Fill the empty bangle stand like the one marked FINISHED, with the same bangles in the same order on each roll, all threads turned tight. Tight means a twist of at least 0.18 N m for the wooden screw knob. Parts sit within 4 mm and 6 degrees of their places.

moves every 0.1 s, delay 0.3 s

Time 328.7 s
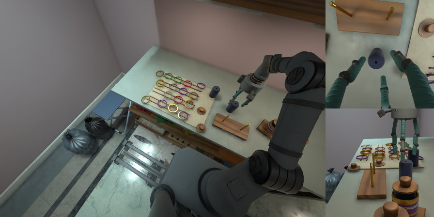C561 R621668357499600500404500470076e605567309

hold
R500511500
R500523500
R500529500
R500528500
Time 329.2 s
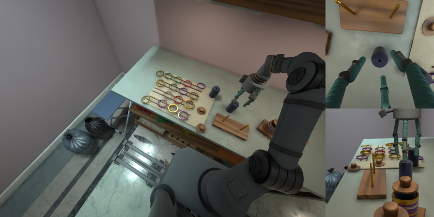C561 R622669358500600500405500470076e605568309

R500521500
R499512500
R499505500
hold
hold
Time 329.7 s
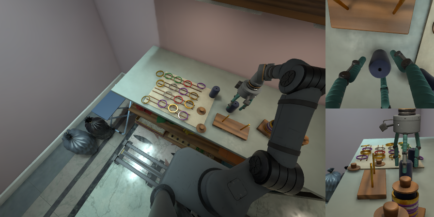C561 R622682358500600500404500470076e607574313

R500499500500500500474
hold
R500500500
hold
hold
